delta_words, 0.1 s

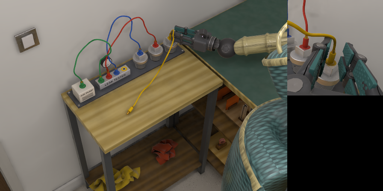R 119 1275 1440, -91 1 42, 42 2 91, 26. Camera 1389, -2 76 65, 100 2 0

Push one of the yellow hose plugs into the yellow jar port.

R right 24 up 13 near 11 tipnear 6 ccw 1 close 1
